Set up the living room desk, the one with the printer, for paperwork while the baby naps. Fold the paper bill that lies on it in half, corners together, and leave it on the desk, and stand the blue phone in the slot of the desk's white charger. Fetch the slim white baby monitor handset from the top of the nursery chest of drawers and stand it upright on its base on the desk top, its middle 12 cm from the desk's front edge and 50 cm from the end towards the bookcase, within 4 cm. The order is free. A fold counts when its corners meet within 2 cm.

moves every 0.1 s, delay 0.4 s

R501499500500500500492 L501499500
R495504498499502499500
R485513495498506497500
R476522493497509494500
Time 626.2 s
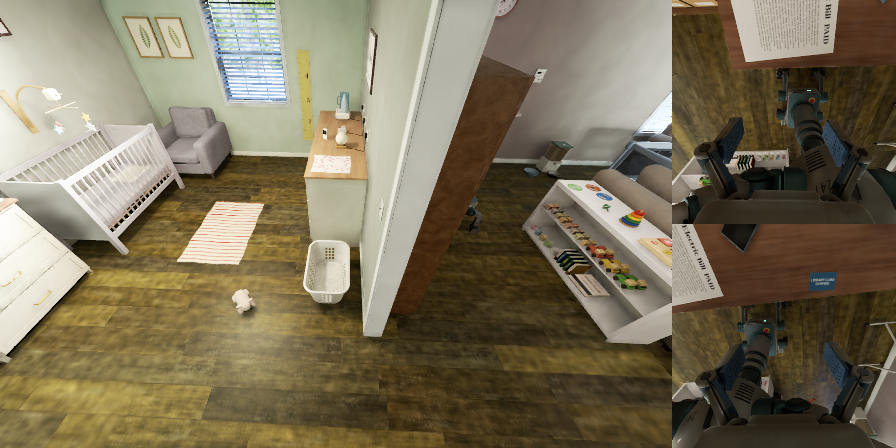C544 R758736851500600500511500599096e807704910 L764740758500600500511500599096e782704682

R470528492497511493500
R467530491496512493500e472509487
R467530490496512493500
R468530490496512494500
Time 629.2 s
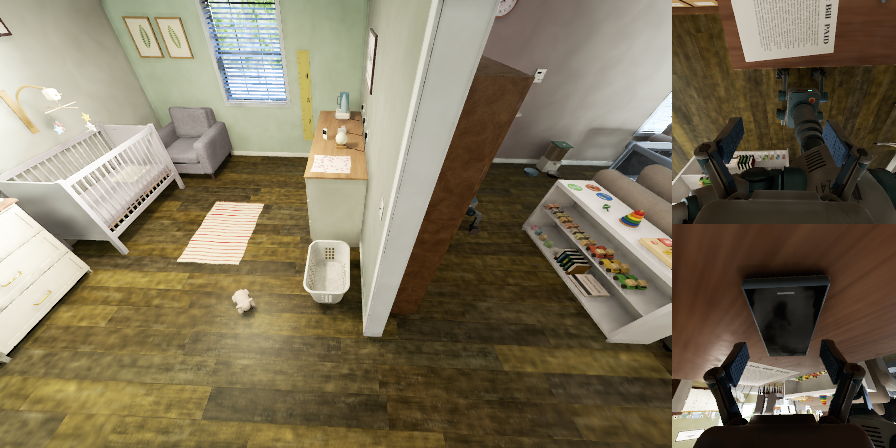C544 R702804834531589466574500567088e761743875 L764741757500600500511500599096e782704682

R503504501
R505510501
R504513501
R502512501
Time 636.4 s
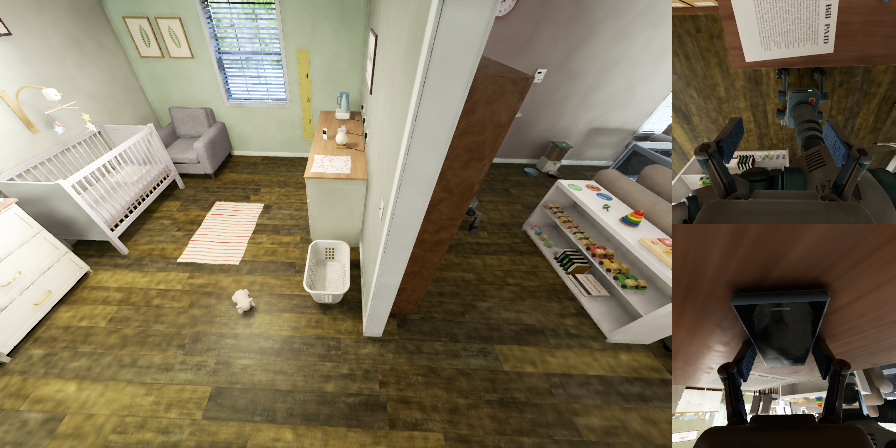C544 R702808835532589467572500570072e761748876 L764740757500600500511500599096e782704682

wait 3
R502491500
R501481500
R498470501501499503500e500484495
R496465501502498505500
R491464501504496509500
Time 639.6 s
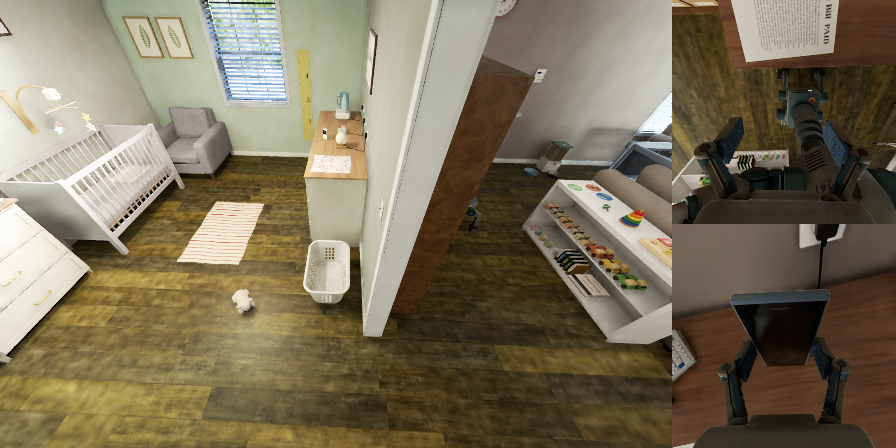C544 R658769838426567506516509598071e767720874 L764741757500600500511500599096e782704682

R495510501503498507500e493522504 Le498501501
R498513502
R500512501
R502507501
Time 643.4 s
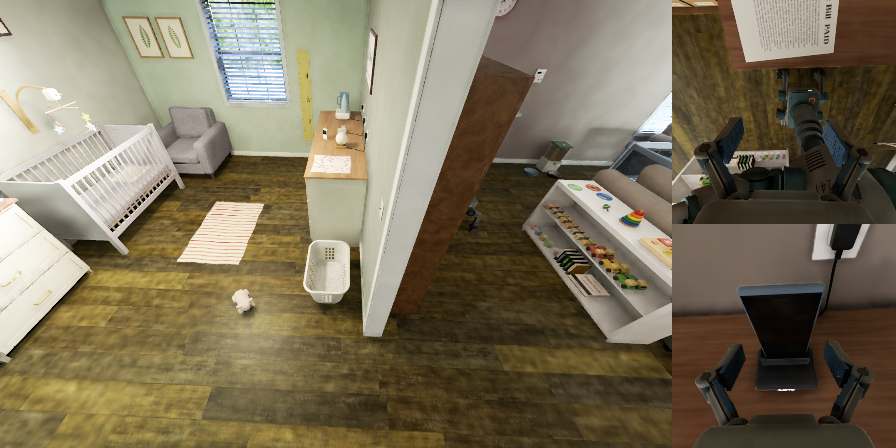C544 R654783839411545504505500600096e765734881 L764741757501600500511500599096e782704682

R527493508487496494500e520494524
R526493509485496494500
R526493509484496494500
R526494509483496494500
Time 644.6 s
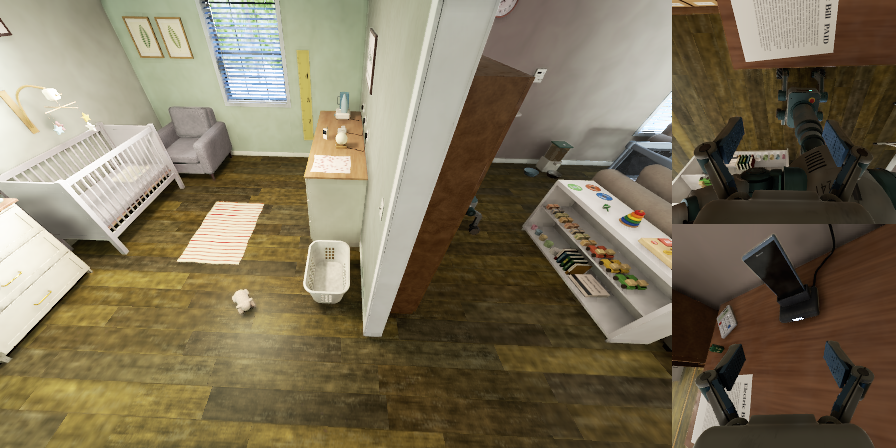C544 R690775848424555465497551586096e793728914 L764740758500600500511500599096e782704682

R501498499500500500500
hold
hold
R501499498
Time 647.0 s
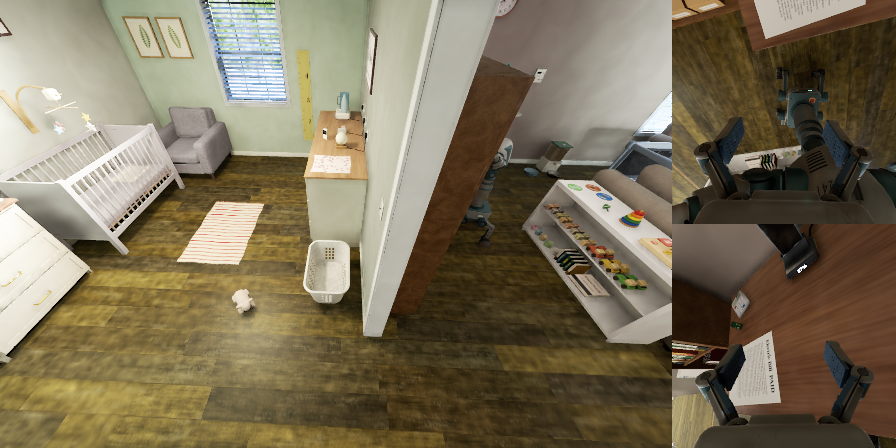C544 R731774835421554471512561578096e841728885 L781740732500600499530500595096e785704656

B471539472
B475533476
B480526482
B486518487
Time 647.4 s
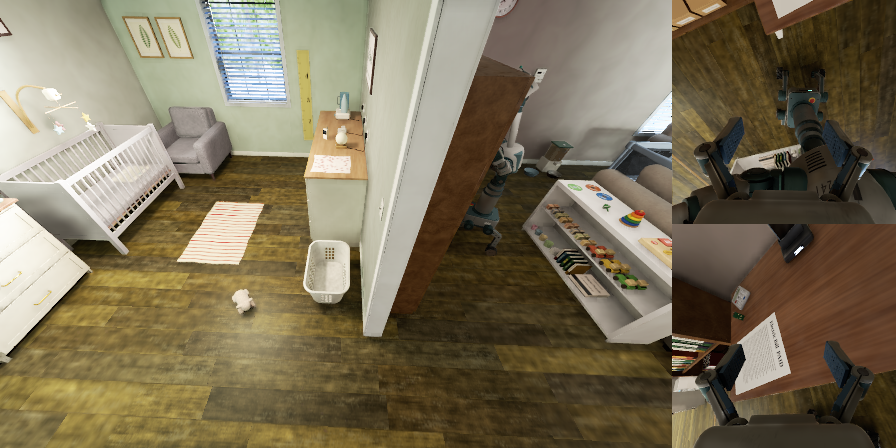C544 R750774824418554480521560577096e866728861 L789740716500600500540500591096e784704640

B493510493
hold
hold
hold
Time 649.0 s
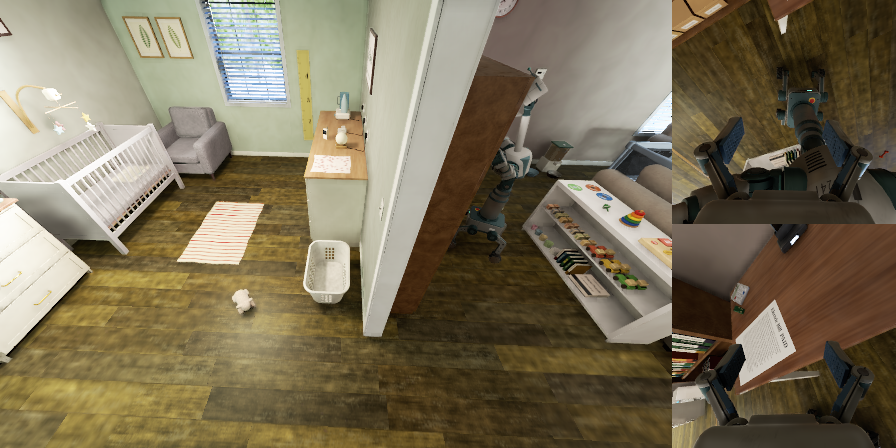C544 R762774815417554486527561575096e883728841 L793740705500600500547500588096e782704628

R501508450469498501500
R503506445463499500500
R504502443457500498500
R506498445452501497500e487538502
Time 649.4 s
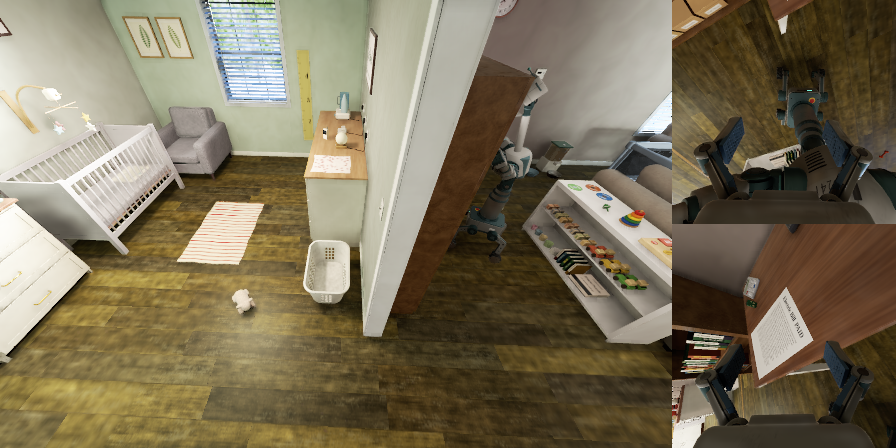C544 R762777805417549474525575561096e881731841 L793740705500600500547500588096e782704628

R508494450448503495500e489544501
R509492459444505493500e492547500
R509490470442507492500e495549498
R508493482442509490500e497550496
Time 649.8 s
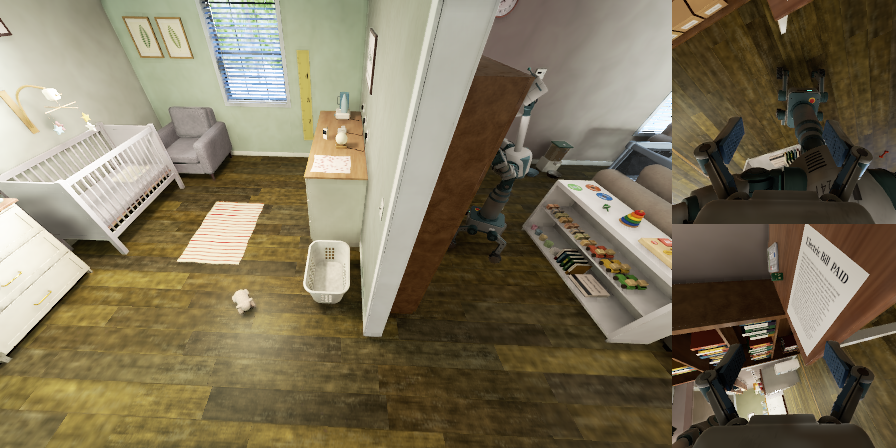C544 R763780782418529450528596509096e877740842 L793740705500600500547500588096e782704628

R508497495442511488500e501549494
R508505506443513487500e505548493
R509513514446514487500e507546491
R511521519449515487500e509543490
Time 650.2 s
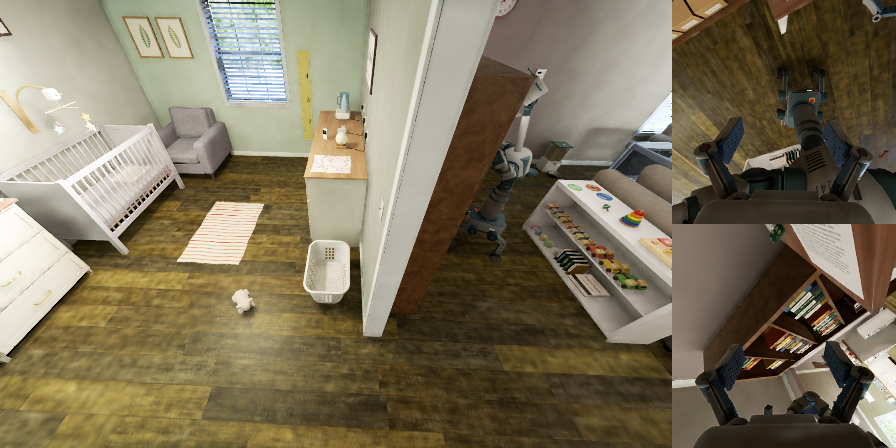C544 R766777767415495448537566434096e874758842 L793740705500600500547500588096e782704628

R512527520453516487500e511539489
R515531519458516487500e512535488
R517533517464515487500e512530489
R518533515469514488500e512526490
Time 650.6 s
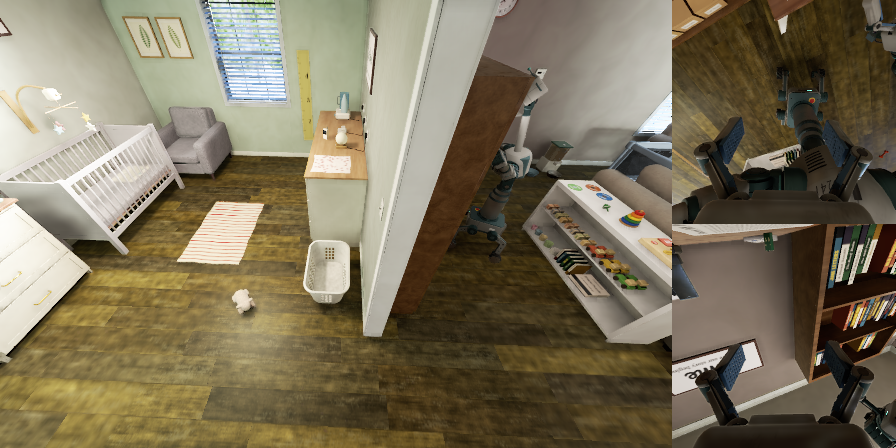C544 R769781771404483476526487404096e876777840 L793741705500600500547500588096e782704628

R517529512474513490500e510521490
R516524508480511492500
R513518505486508494500
R508511502492505496500
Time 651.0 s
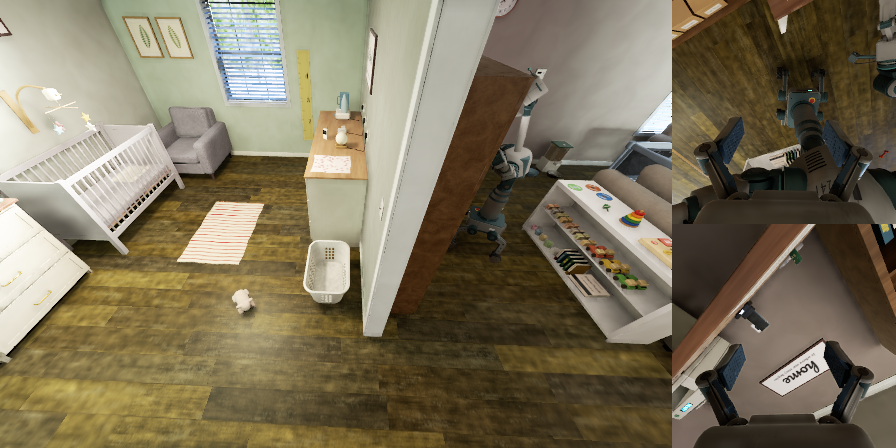C544 R775795779400499505497432427096e882792836 L793741705500600500547500588096e782704628

R504504501497503498500
hold
R500498500500500500500
hold
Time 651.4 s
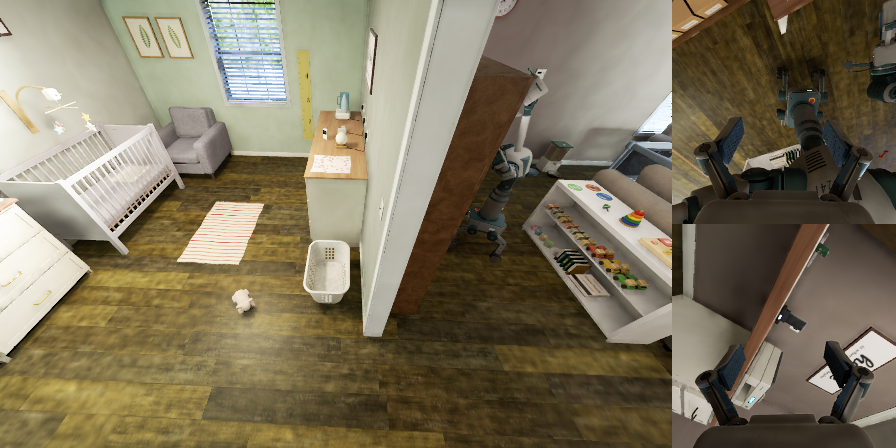C544 R781805782403514518479416449096e886798833 L793740705500600500547500588096e782704628

hold
hold
hold
hold
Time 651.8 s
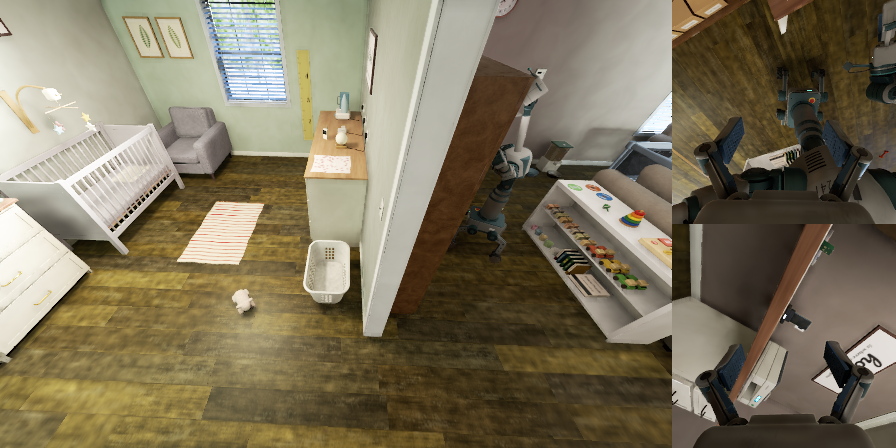C544 R782806783403515519477416451096e886799832 L793740705500600500547500588096e782704628

R501499500
hold
hold
R501498500500500500460 L500499500500499500460
R501498500500500500460 L495503501502495498460
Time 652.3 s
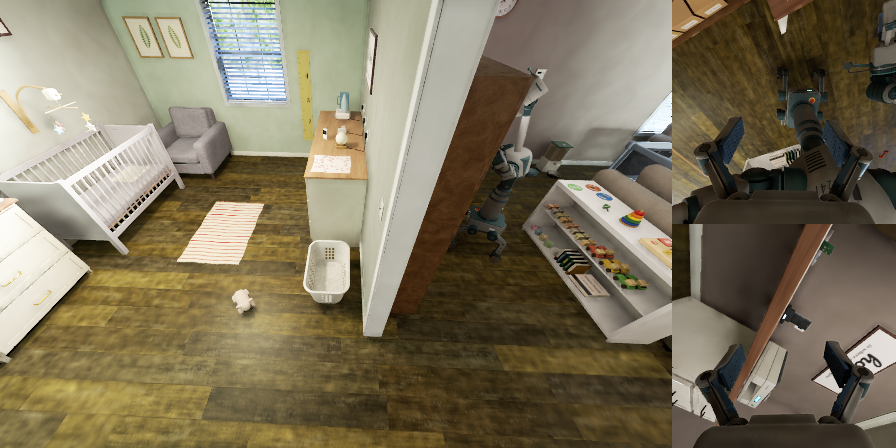C544 R782806783403515519477416451096e886799832 L793740705500600500547500588096e782704628

R500498499500500500460 L490506503503491496460
R500499499500500500460 L485509504504488495460
R500499500500500500477 L482511505505485494460
L481512506505484494460
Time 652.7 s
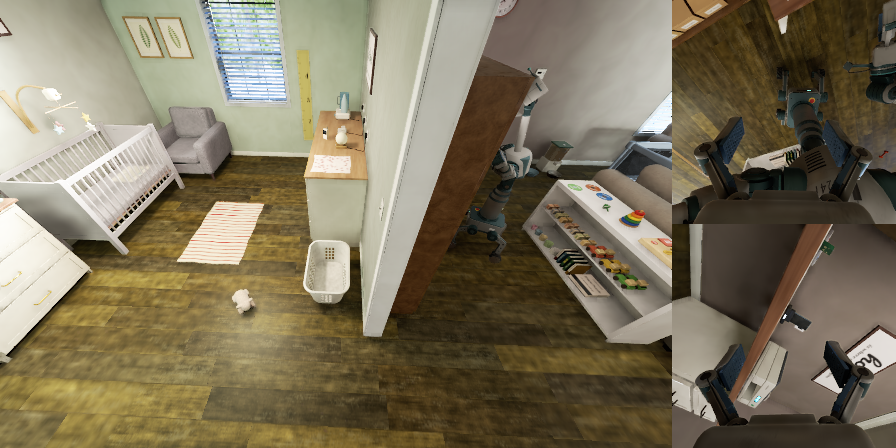C544 R782806783403515519477416451094e886799832 L793741705500600500547500588094e782704628

R501498499 L481511506505484494500
L481511506505484494500
L481511506506485494500
L482511506506485495500e497510494
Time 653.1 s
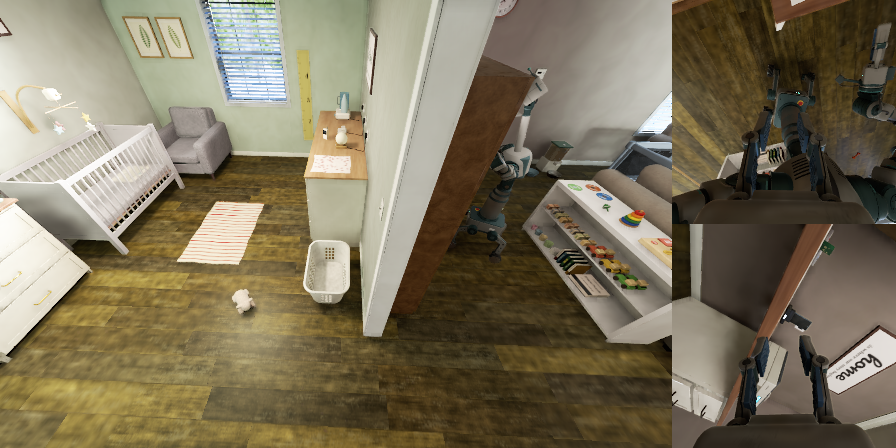C544 R782806783403515519477416451040e886799832 L786745707507600506530492595028e780708626

L482511506505484495500e498508495
L482511506505484494500
L481511506505484494500
L481511506505484494500
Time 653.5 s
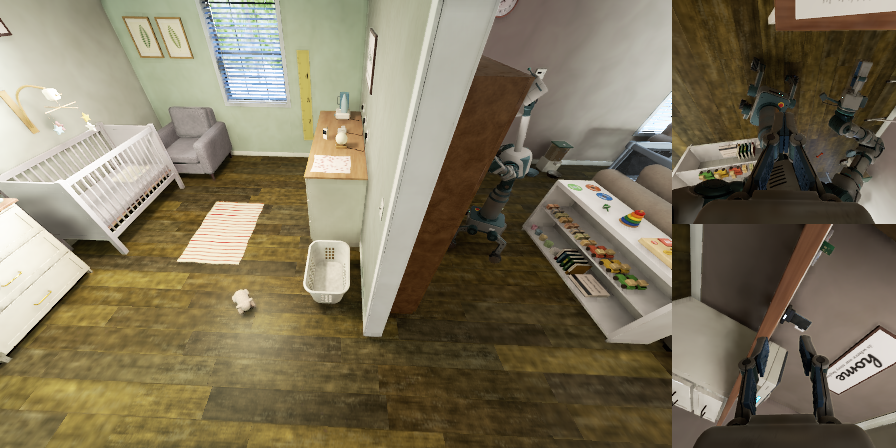C544 R782806783403515519477416451040e886799832 L779750709513598515509484598000e777714623

R501498500 L482511506506485494500
L482511506506485494500
L481511506505484494500
L481511507505484494500
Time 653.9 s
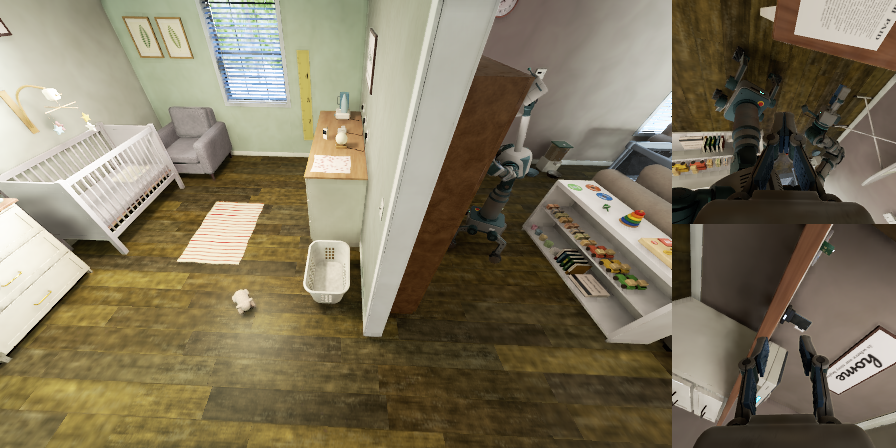C544 R782806783403515519477416451040e886799832 L770755712517595526483477596000e776719620

L481511507505484495500e498507498
L481511506505484495500e499505498
L482510506505484494500
L482511506505484494500
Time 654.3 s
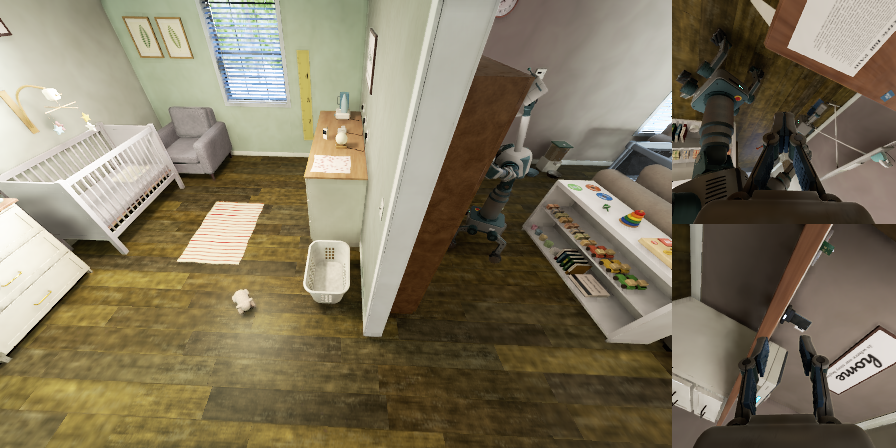C544 R782806783403515519477416451040e886799832 L760761715518590539456472585000e775724618

L481511506505484494500
L481511506506485494500
L481510506506485494500
L481510507505484495500
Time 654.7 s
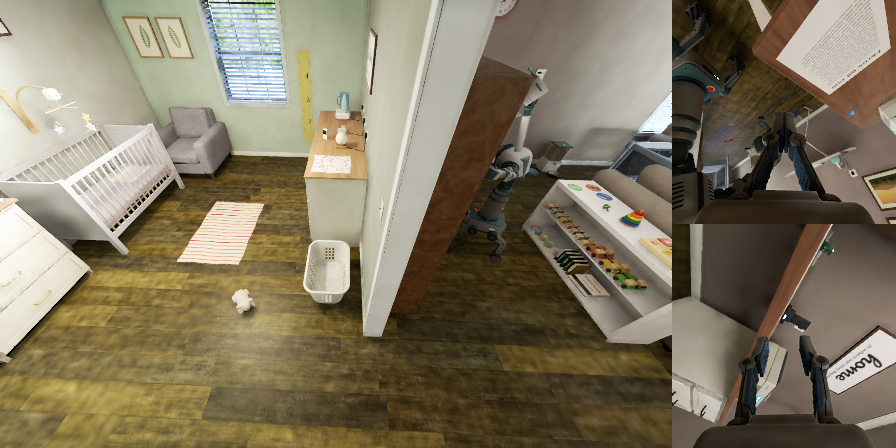C544 R782806783403515519477416451040e886799832 L751767717515585550435471570000e775727617

L481511507505484495500
L481511506505484494500
L481511506505484494500
L481510506505484494500e497502505
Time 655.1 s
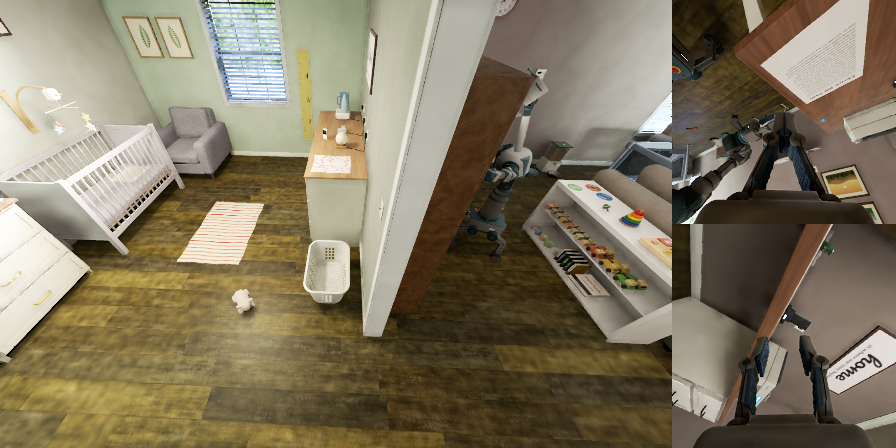C544 R782806783403515519477416451040e886799832 L743772720511579560418473550000e774731616

L481510506505484495500
L481510507505484495500
L482511506506484494500
L481510506506484494500
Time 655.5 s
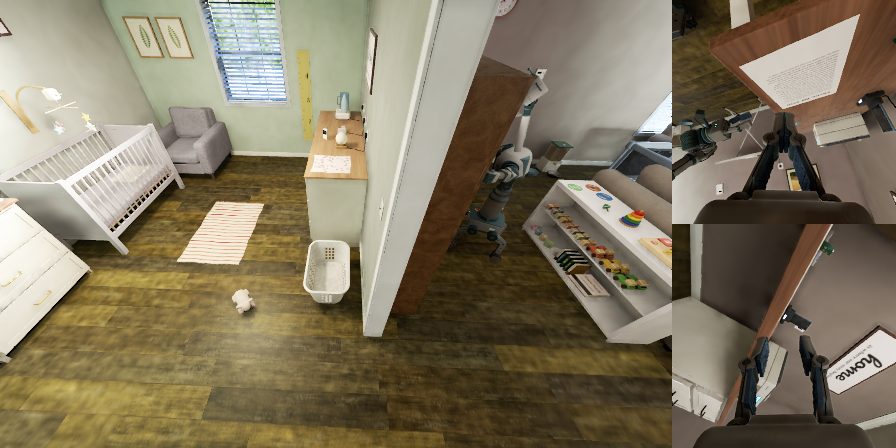C544 R782806783403515519477416451040e886799832 L733778722502574567406478527000e772734616

L481511506505485494500
L482511506505485495500
L483513505505486495500
L485515504504487495500
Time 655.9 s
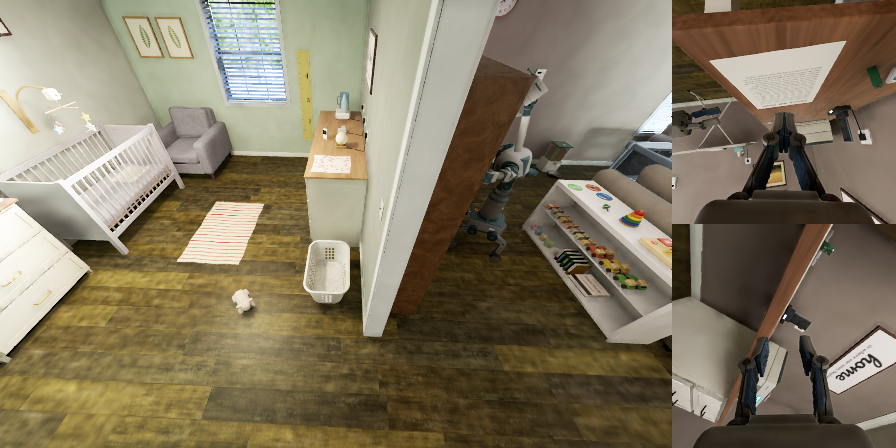C544 R782806783403515519477416451040e886799832 L725783725492568572401486502000e771735618

L488518504503489496500
L493521503502493498500e495503511
L498523501
L501517500
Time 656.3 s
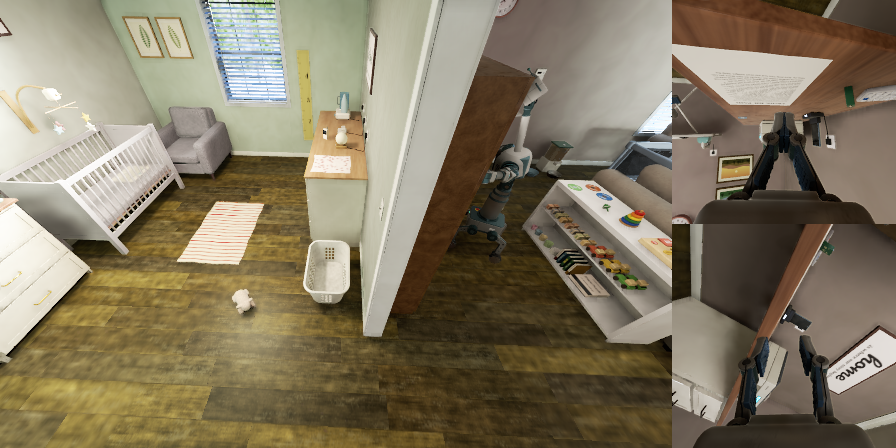C544 R782806783403515519477416451040e886799832 L716789727481564575402495479000e769737621

L502511500
L501503500
hold
hold
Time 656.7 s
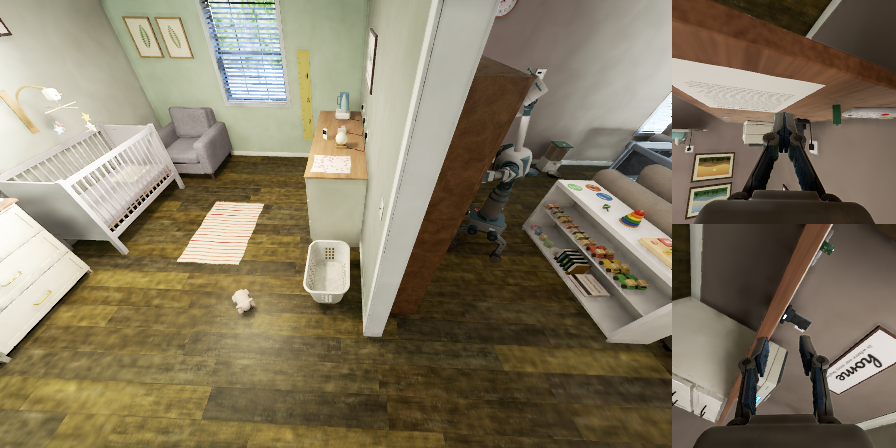C544 R782806783403515519477416451040e886799832 L712798728476562574405500469000e767739625

hold
hold
hold
L503496500
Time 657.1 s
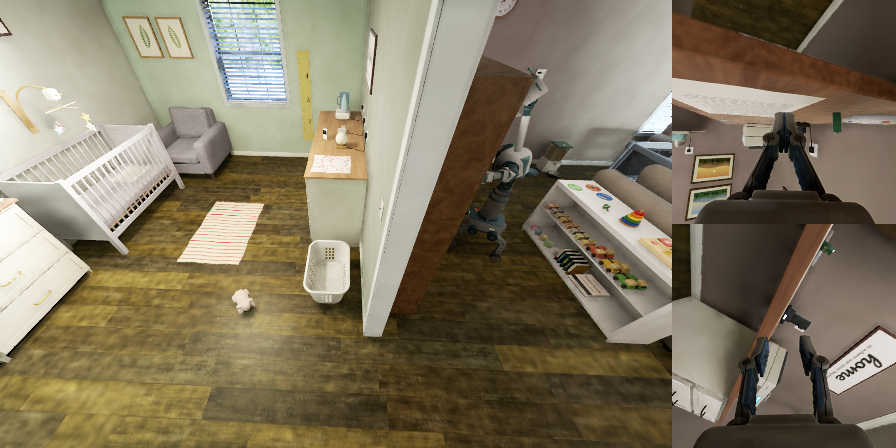C544 R782806783403515519477416451040e886799832 L712802728476562574405500469000e767740625

hold
hold
hold
L502503502
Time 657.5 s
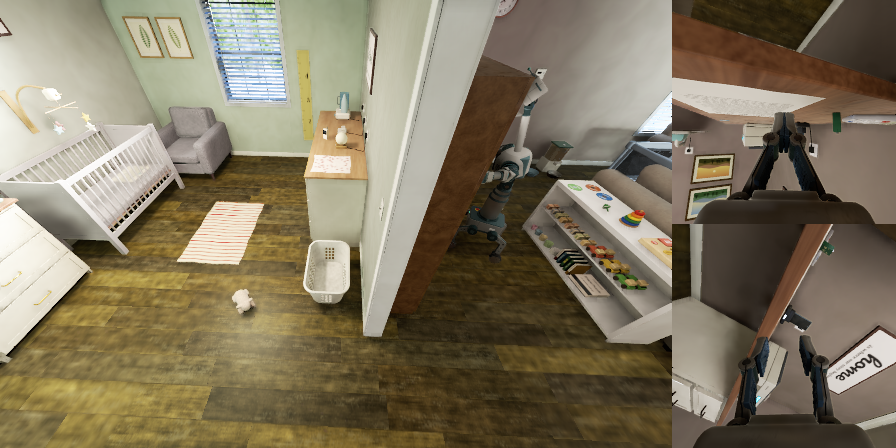C544 R782806783403515519477416451040e886799832 L712802728476562574405500469000e767740625

L503508503500499500500
L503512503
L502512502
L501510501
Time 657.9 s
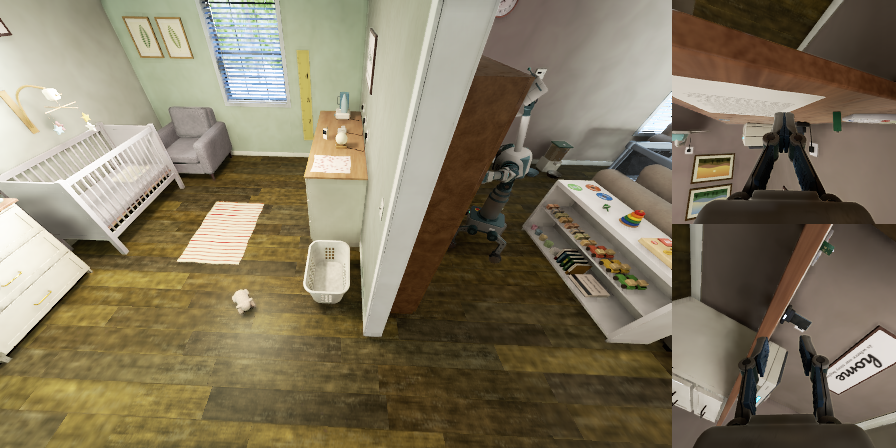C544 R782806783403515519477416451040e886799832 L712802728476562574405500469000e767740625

L501507500
L502505500
hold
hold
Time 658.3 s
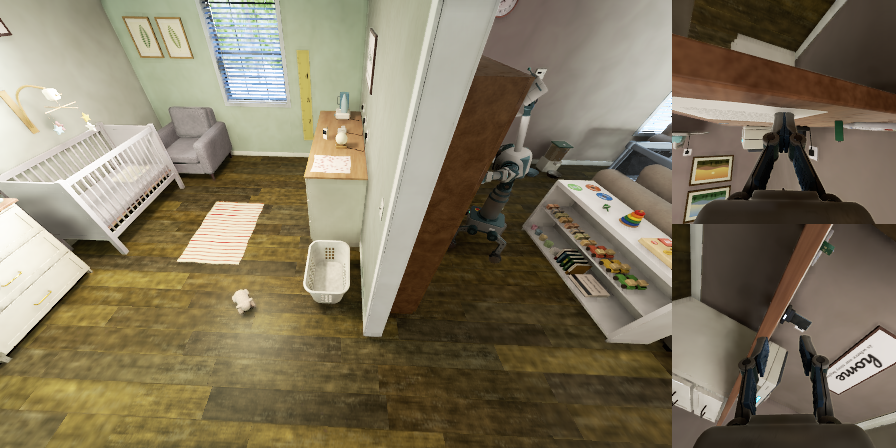C544 R782806783403515519477416451040e886799832 L713808729475562574405500468000e766742626

hold
L505505501499504500500
L508504503499507500500
L511504504499510499500
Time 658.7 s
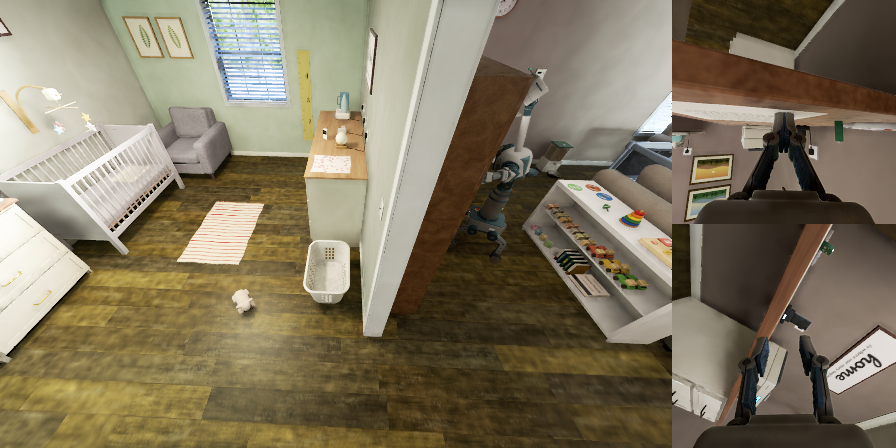C544 R782806783403515519477416451040e886799832 L712808729475561575405500468000e766743627

L513503504499512499500
L512503504499511499500
L510503504499509499500
hold
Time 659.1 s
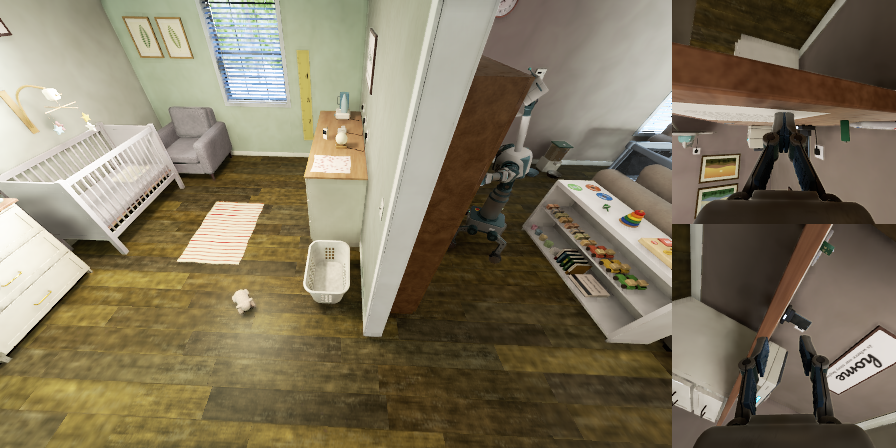C544 R782806783403515519477416451040e886799832 L714808730479561576403499474000e766745626

L505503501
hold
hold
R497501502495500503500
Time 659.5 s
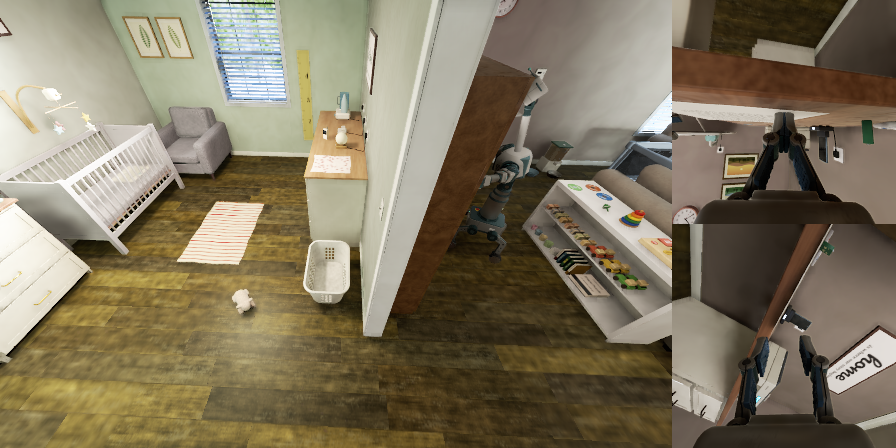C544 R782806783403515519477416451040e886799832 L717808732489562578401499487000e766751625

R493503504490501505500
R491504505487501506500
R490505506486501507500
R489505507485501507500
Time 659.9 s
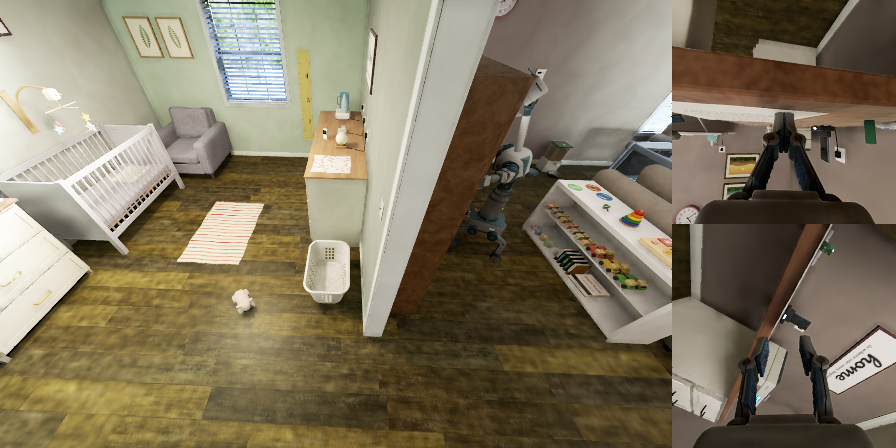C544 R782806783403515519478415452040e886799832 L718808732490561578401500488000e766751625

R489505506484501507500
R488505505485501507500
R487504506487501506500
R485502506489501504500
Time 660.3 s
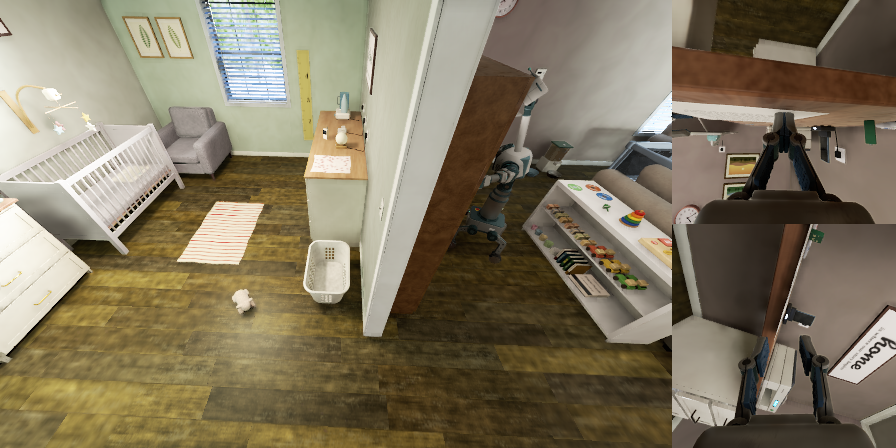C544 R778808785402511518484407468040e888803830 L718808732490561578401500488000e766751625

R484500504491501503500
R485500503493501502500
R488499503495500501500
R494498502
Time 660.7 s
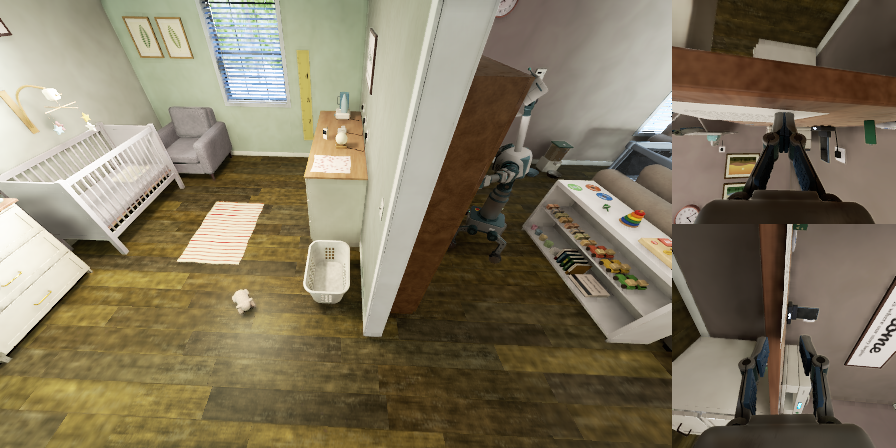C544 R772811787402506517493401489040e888807826 L718808732490561578401500488000e766751625

R499499501
hold
hold
hold
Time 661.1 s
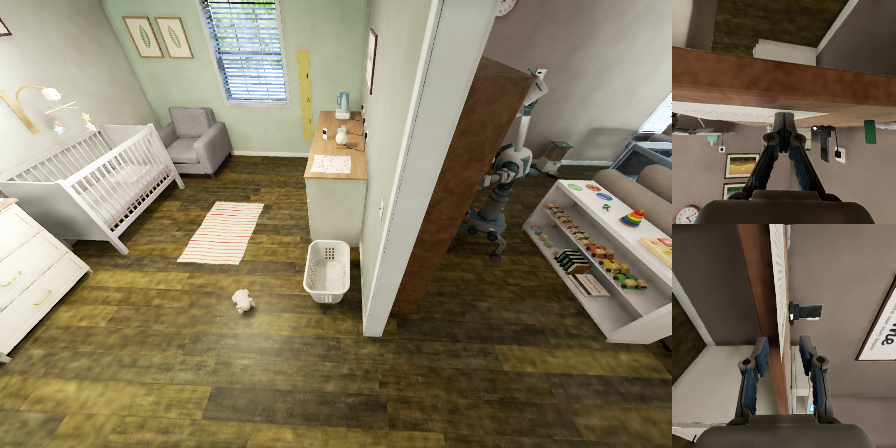C544 R764811788402505517495400501040e884810824 L718808732490561578401500488000e766751625

hold
R501499501
hold
hold
hold
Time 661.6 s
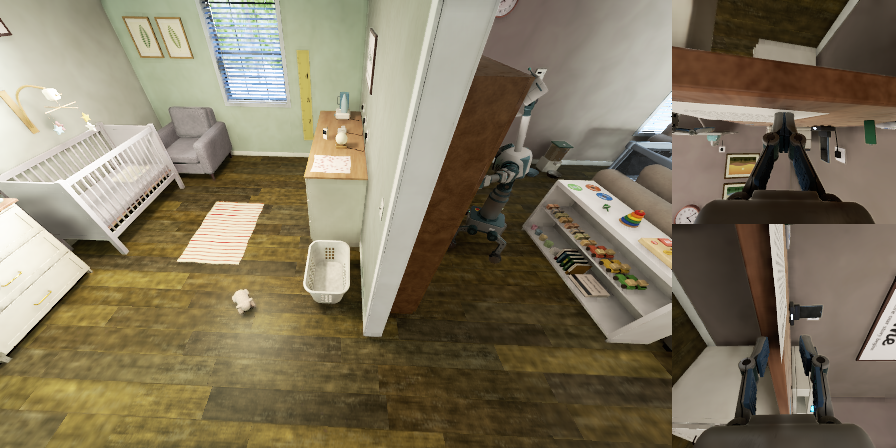C544 R764811788402505517495400501040e884810824 L718808732490561578401500488000e766751625

R500499500500500500460
hold
R501499500
hold
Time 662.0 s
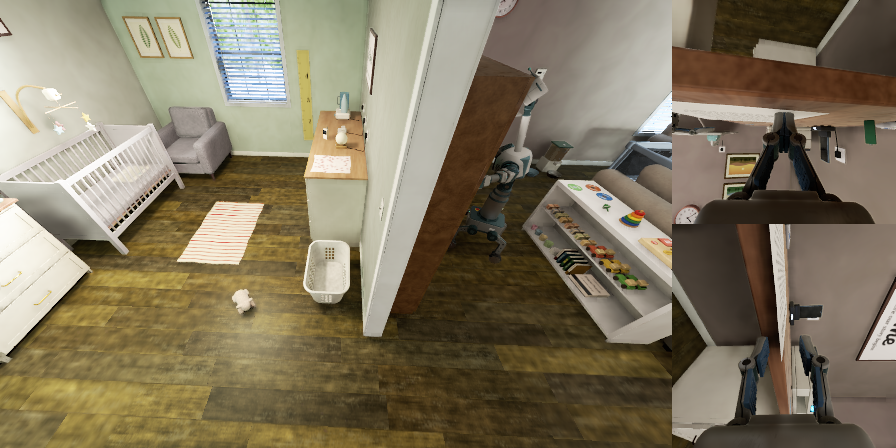C544 R764811789402505517495400501040e884810824 L718808732490561578401500488000e766751625

hold
hold
hold
hold
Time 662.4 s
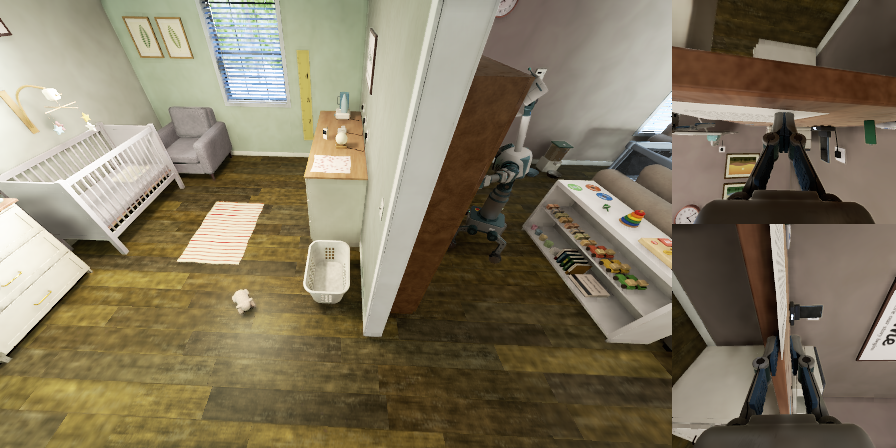C544 R764811788402505517495400501005e884810824 L718808732490561578401500488000e766751625

R500495499505500499500
R500491497511500498500
R499487495515499497500e489488507
R499486494517499496500e487486508
R499485494518499496500
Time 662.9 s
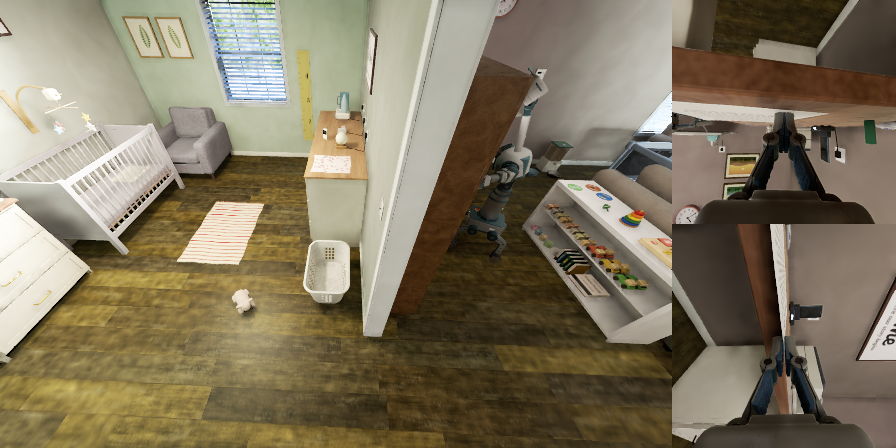C544 R764811788402505517495400501001e884810824 L718808732490561578401500488000e766751625

R500485493518499496500
R499486493518499496500
R499486493518499496500
R499486492518498497500
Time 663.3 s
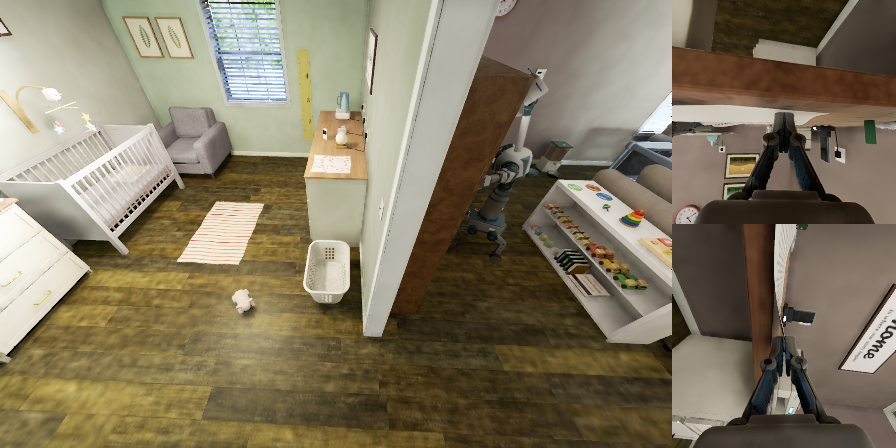C544 R764807787402505518492402480001e880805826 L718808732490561578401500488000e766751625

R499487492518498497500
R499487491518499496500
R499488490518499496500
R498488489518499496500
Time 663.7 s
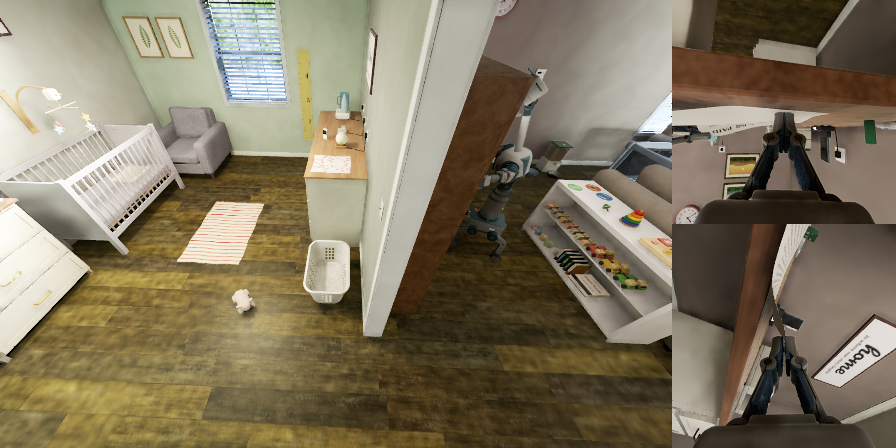C544 R763801783402505518487412454001e875800828 L718808732490561578401500488000e766751625

R498488489518499496500e482486501
R498489488518499496500e482486500
R498489488518499496500e483488498
R498489487518499497500e483488497
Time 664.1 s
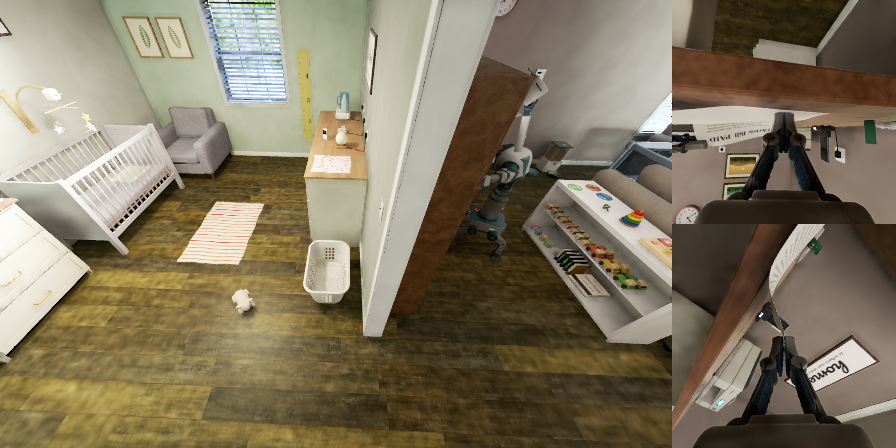C544 R763796779402505517485429432001e869796829 L718808732490561578401500488000e766751625

R499490487518499497500
R498492486518499496500
R498492486518499496500
R498493486518499496500
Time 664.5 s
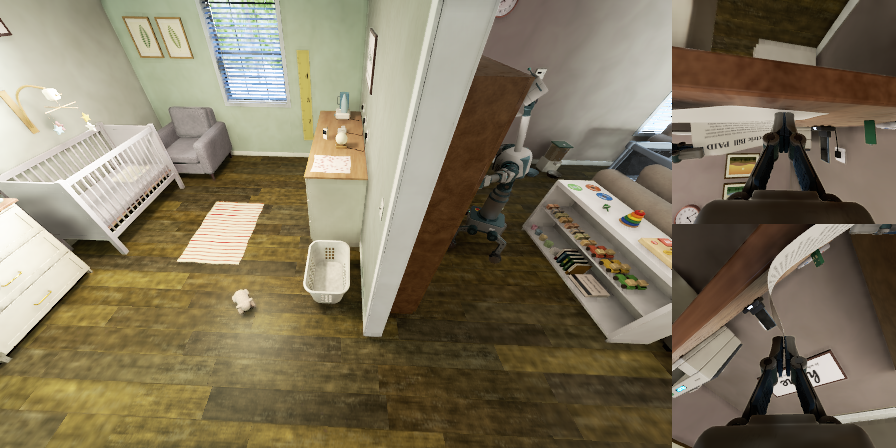C544 R762792775402505517483448417001e862790829 L718808732490561578401500488000e766751625

R498494486518499496500
R498494485518498495500
R498495485518498495500
R498496484517499496500
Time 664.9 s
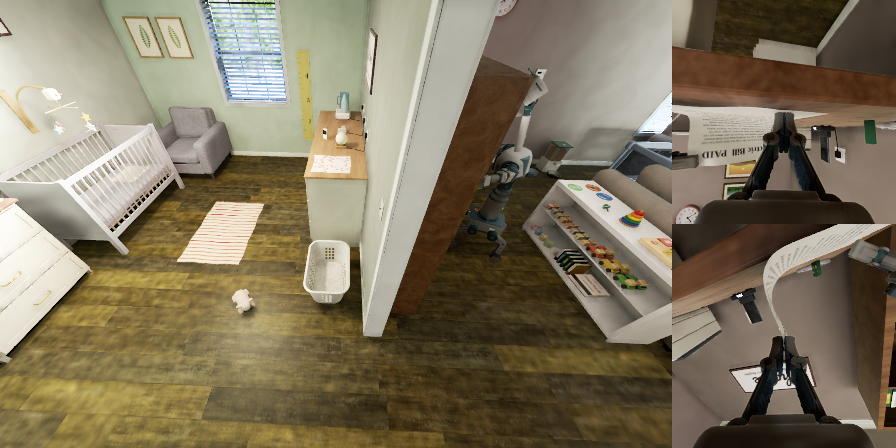C544 R761788768402505517482477404001e855785827 L718808732490561578401500488000e766751625

R497498484517499496500
R497498484518499495500
R498499484518499495500
R498500484518498496500e483485489
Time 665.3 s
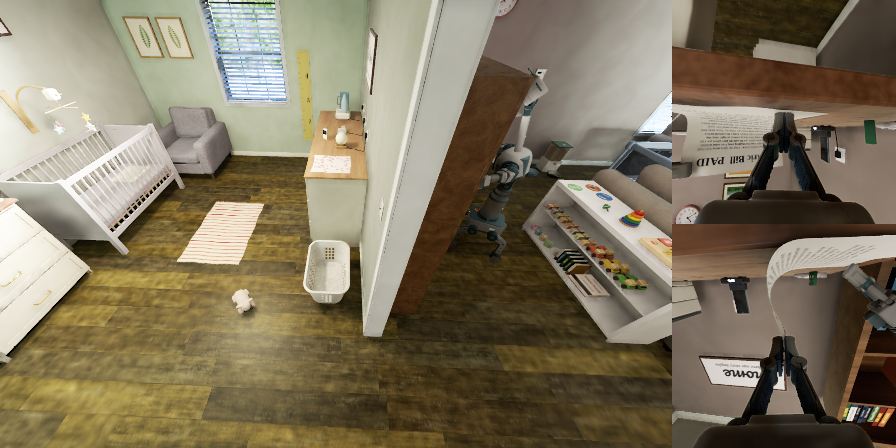C544 R760786762402506517484505401001e848780824 L718808732490561578401500488000e766751625

R498501485518498496500
R498501485518498495500
R498502485517499495500
R498503485517499495500
